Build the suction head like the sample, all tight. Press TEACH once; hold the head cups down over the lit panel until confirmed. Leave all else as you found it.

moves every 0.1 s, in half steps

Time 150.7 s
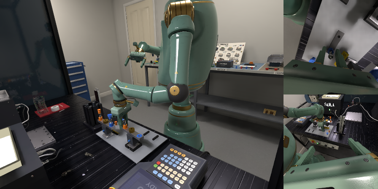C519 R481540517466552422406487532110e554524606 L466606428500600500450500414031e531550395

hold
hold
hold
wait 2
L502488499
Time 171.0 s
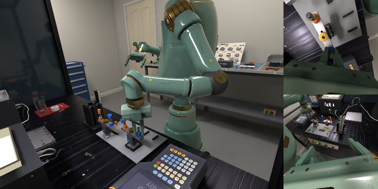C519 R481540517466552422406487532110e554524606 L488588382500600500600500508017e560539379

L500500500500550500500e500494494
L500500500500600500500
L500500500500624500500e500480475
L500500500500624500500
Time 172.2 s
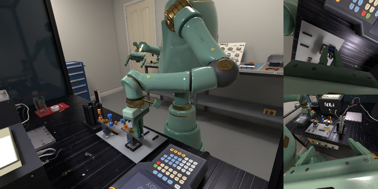C519 R482540517466552422406487532110e554524606 L488588382500600500435500424017e559527366

L500500500500626500500e494482483
L500500500500626500500
L500500500500624500500e492482484
L500500500500624500500
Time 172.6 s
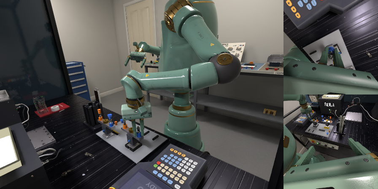C519 R482540517466552422406487532110e554524606 L488588382500600500400500504017e557523362

L500500500500624500500e490480484
L497498499499624498500e488480483
L497498499499624498500
L499500498500624500500e488478483
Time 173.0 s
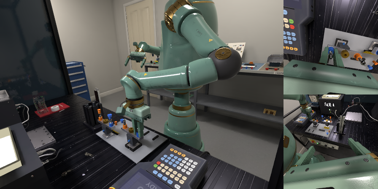C519 R482540517466552422406487532110e554524606 L488588382500600500440500580017e555518358

L499500498500624500500
L499500498500624500500e489480487
L499500498500624500500
L499500498500616500515e490482489
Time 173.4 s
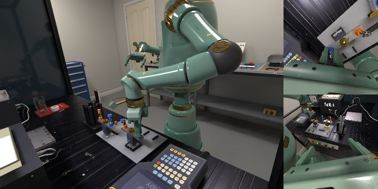C519 R482540517466552422406487532110e554524606 L489588382500600501514499599017e553514355

L499498498498576501513
hold
L500500500500504500500
L501500502500492500500
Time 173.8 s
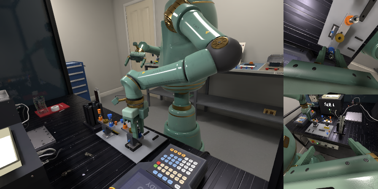C519 R481540517466552422406488532110e554524606 L488588382500600500556500583030e552512354

L501500502500452500500
L500500500500410500500e510518511
L500500500500386500500
L500498500500382500500e512522515
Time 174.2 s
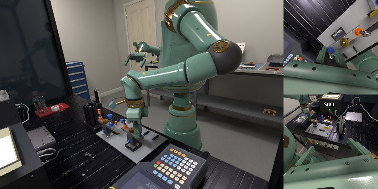C519 R481540517466552422406487532110e554524606 L488588382500600500506500600030e553515356

L502498499500382500500
L502500499498382501500e512524517
L500500500498382501500
L500500500500382500500e509524518
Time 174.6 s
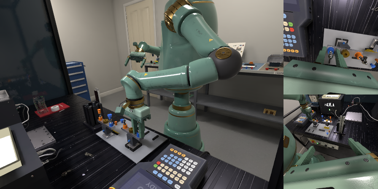C519 R481540517466552422406488532110e554524606 L488588382500600500428500570030e556519359

L500500500500384500500
L503500501500384500500e507522519
L501500502500382500500
L500500500500382500500e504520518
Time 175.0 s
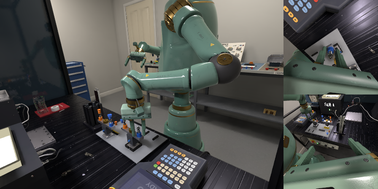C519 R481540517466552422406487532110e554524606 L488588382500600500400500504030e558524363

L500500500499382498500e505522520
L500500500499382498500
L500500500498382501500e505520520
L502500499498382501500
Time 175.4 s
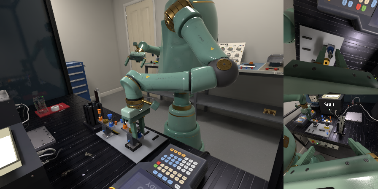C519 R481540517466552422406487532110e554524606 L488588382500600500440500420030e559528367

L502500499500382500500e505522521
L500498500500384500500
L501500502500384500500e502522523
L501500502500382500500
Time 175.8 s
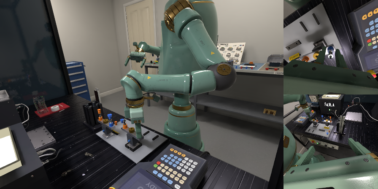C519 R481540517466552422406488532110e554524606 L488588382500600500519500402030e560532371

L500500500500382500500e503522527
L500498500498382501500
L500500500499382498500e501522527
L502500499500382500500
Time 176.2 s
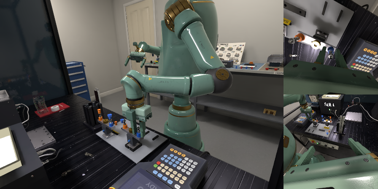C519 R481540517466552422406487532110e554524606 L488588382500600500581500441030e560536376

L500500500500384500500e501522527
L501500502498392501470
L501500502500430500500
L500498500500472500500
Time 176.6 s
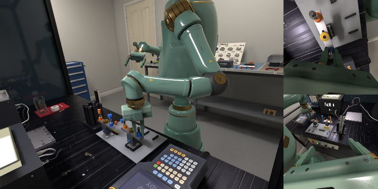C519 R481540517466552422406488532110e554524606 L488588382500600500598500519017e561540381

hold
L500498500500508500500
L500498500500548500500e499494492
L500498500500590500500
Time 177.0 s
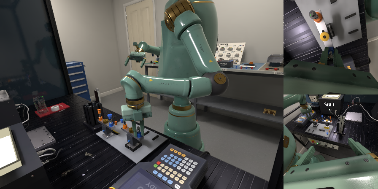C519 R481540517466552422406487532110e554524606 L488588382500600500600500508017e560539380

L500500500500612500500e500482475
L500500500502616499500
L500498500502618499500e500480475
L500498500500618500500
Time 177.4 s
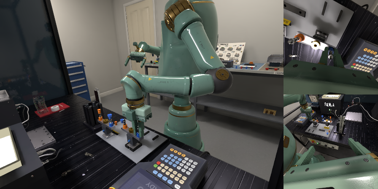C519 R482540517466552422406487532110e554524606 L488588382500600500574500432017e560535374

L500498500500618500500e498480477
L500498500500618500500
L499498498502618499500e495480479
L500500500502618499500
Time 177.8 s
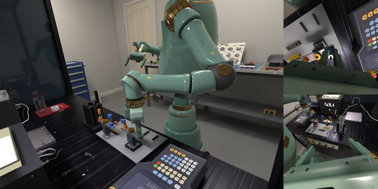C519 R482540517466552422406487532110e554524606 L488588382500600500508500400017e560531370

L500500500500618500500e495480480
L500498500500618500500
L500498500500618500500e491482482
L500500500500618500500
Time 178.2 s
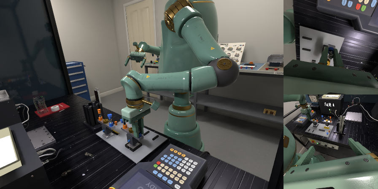C519 R481540517466552422406488532110e554524606 L488588382500600500423500436017e559527365

L500498500500616500500e491482482
L500498500500616500500
L500498500500618500500e490478482
L500498500500618500500e490480484
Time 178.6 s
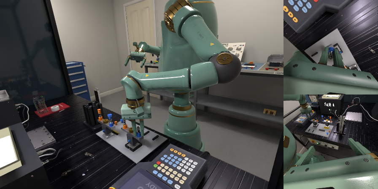C519 R481540517466552422406487532110e554524606 L488589382500600500401500515017e557522361

L499498498500618500500
L499498498500618500500e490480484
L499498498500618500500
L499498498500618500500e489480487
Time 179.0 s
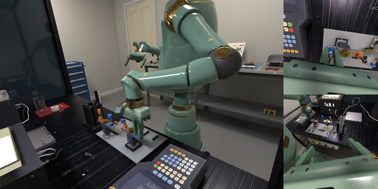C519 R481540517466552422406487532110e554524606 L488589382500600500446500584017e555518358

L499498498500618500500
L499498498498618501500e489480487
L499498498498616501500
L499498498500610500500e489480487
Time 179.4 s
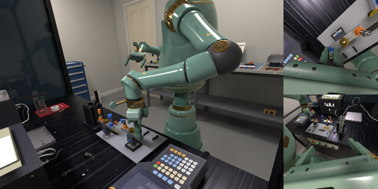C519 R481540517466552422406488532110e554524606 L488589382500600500526500596017e553513355

L499498498500572500500
L499498498500530500500
hold
hold
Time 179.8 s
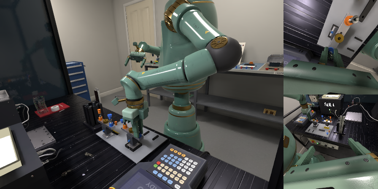C519 R481540517466552422406487532110e554524606 L488589382500600501555499583018e552512354

L501498497498522501500
L501498497498540501500
L499498498498532501500
L499498498500514500500
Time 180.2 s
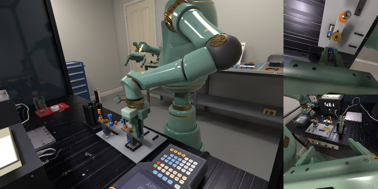C519 R481540517466552422406487532110e554524606 L488589382500600500569500573017e551510353

hold
hold
L499498498498500501514
L499498498498500501513
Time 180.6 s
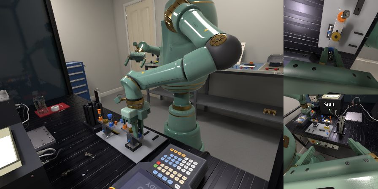C519 R481540517466552422406488532110e554524606 L488589382500600501571500570019e551510353

hold
hold
L503498501
L503488501e502498499
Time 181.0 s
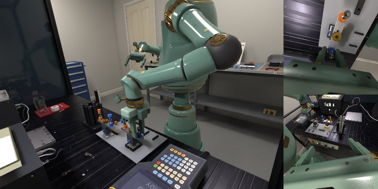C519 R481540517466552422406487532110e554524606 L488588382500600500571500570030e551510353

L499476503500498500500e503492497
L490458514500490506500e501488496
L478446529500480513500e496488495
L462444560500472519500e473500497
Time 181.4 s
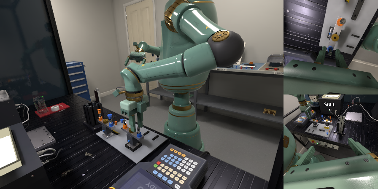C519 R481540517466552422406487532110e554524606 L487582384497600500567502574030e551508352

L444450588502464523500e443514501
L435476604502460525500e431552520
L430502608505460526500e440596551
L431526611508460529500e460626584
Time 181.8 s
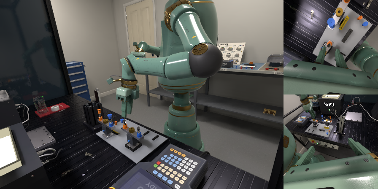C519 R481540517466553422406488532110e554524606 L474575404479598498542511590030e539519357

L433540611510462528500e476628606
L436554607512462528500e488614617
L437562605513462529497e495594616
L442568599514464529500e498572607
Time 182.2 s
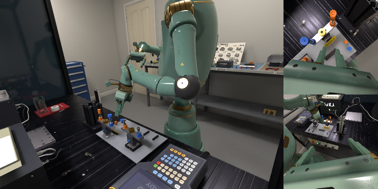C519 R481540517466553422406487532110e554524606 L462584423464593497516510598030e535542380

L447568591514468527500e497554594
L462558567512476521500e501534568
L479546542510484516500
L491526518505492509500
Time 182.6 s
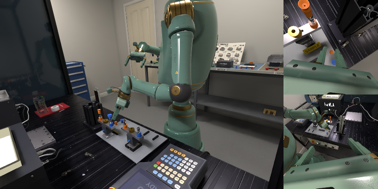C519 R481540518466552422406488532110e554524606 L451597440449586495493501600027e534550395

L498510507
L501502502501500502500
hold
hold
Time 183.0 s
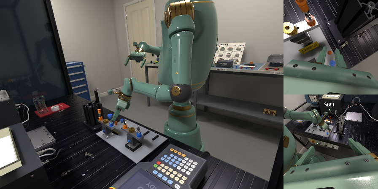C519 R481540517466552422406487532110e554524606 L451598441447585496492500600027e535550396

L502510499
L504522499
L504528499
L502530499
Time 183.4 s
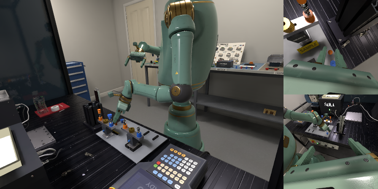C519 R481540517466552422406488532110e554524606 L452602441447585496492500600027e535550395

L502528499
L500522500
hold
hold
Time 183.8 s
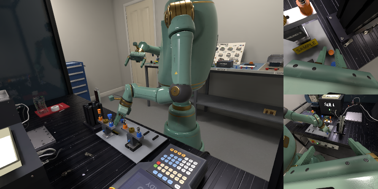C519 R481540517466552422406488532110e554524606 L452607441447585496492500600027e534550396

hold
L502500499500500500473
hold
hold
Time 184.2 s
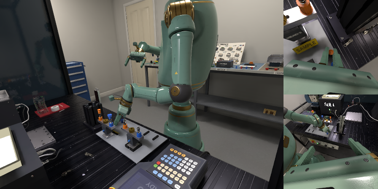C519 R481540517466552422406487532110e554524606 L452607441447585496492500600014e534550395

hold
L500500500
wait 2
L500490500
L502480499
L513466489
L525456474
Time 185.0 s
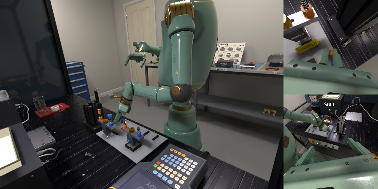C519 R481540517466552422406488532110e554524606 L453603440447585496492500600014e535550394

L541446454
L551438435
L557436422e555452421
L557436416e553440417
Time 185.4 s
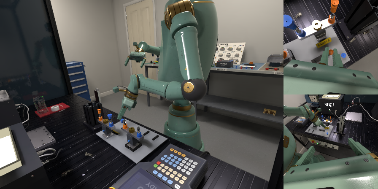C519 R481540517466552422406488532110e554524606 L461592430447585496492500600014e545543381

L554438413e550424412
L553440411
L551446412
L545454416
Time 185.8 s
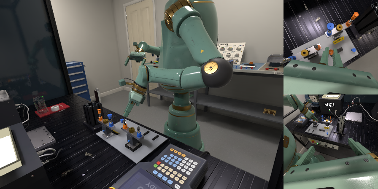C519 R481540517466552422406488532110e554524606 L474578410447585496492500600014e554523362

L526470436
L508486457
L498496477
hold
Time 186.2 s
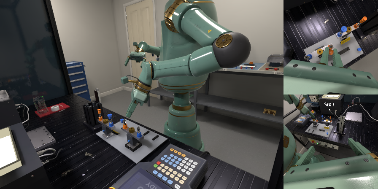C519 R481540517466552422406488532110e554524606 L477575400448585496492500600014e557509354

hold
hold
L487500498e494510502
L474500499e484512502
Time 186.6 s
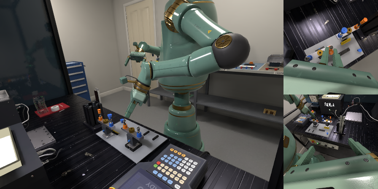C519 R482540517466552422406487532110e554524606 L476575400448585496492500600014e556510354

L472502499e477512502
L479506501e481510500
L489512500e491510503
L496512499e499508504
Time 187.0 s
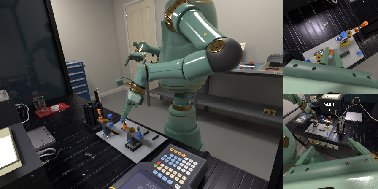C519 R481540517466552422406487532110e554524606 L471576400448585496492500600014e552513355

L500512500e502508506
L503514501e501508504
L503514501
L502516499
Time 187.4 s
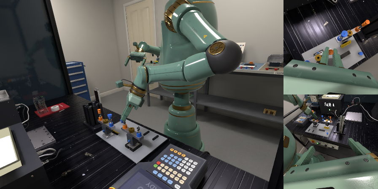C519 R482540517466552422406488532110e554524606 L471578400447585495492500600014e553514355

hold
hold
hold
L504504499
L504500499
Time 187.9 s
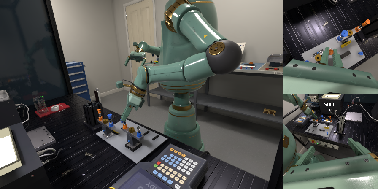C519 R481540517466552422406488532110e554524606 L471578400447585496492500600014e553514355

L502496499
L500494500
L500492500
hold
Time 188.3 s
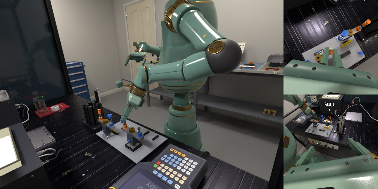C519 R481540517466552422406488532110e554524606 L472578400448585496492500600014e552513355

hold
hold
L501496502501500502516
hold
hold
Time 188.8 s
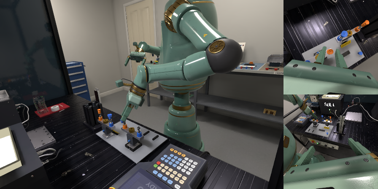C519 R481540517466552422406487532110e554524606 L472577400447585496492500600030e553513355

hold
L500494500
L500484500
L500470506500502500500
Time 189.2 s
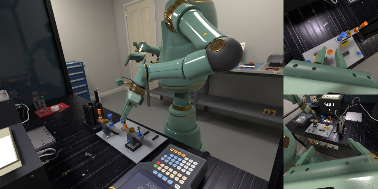C519 R481540517466552422406488532110e554524606 L471576400447585496492500600030e552512354

L497456516499506498500
L489468542499512498500e468506499
L480504575500516500500e459558527
L475536598500518500500e460598555
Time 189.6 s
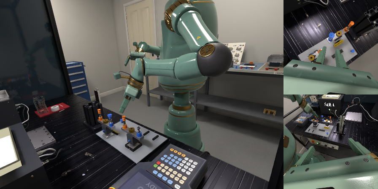C519 R481540517466552422406487532110e554524606 L470571408448585499499500600030e547515355

L474552607500520500500e466608571
L476562606502522499503e470596578
L477566604502522499500e472582578
L478568599502520499500
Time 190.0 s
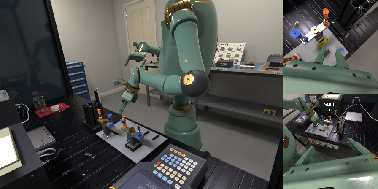C519 R481540517466553422406487532110e554524606 L464585432448585508516500599033e540536371

L478568595503520501500
L483562578501518502500
L490552550501514502500
L498536524
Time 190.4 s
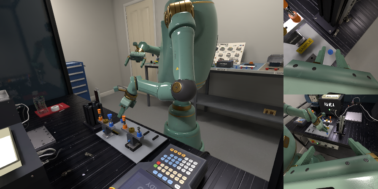C519 R481540518466552422406487532110e554524606 L460597446449585513526501596033e534544382

L501516508
hold
hold
L502512499
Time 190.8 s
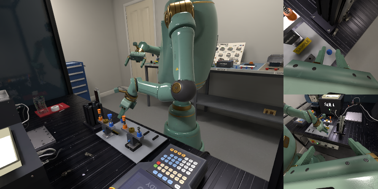C519 R481540517466552422406487532110e554524606 L460598447449585514526500596033e534544383

L501522497
L501530497
L500530500
L500526500
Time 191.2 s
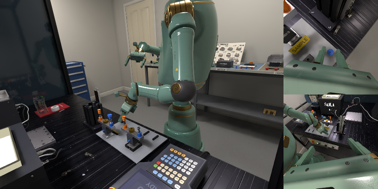C519 R481540517466552422406488532110e554524606 L460604447449585514526500596033e534545384

L502522499
hold
hold
L500500500
L500500500500500500467
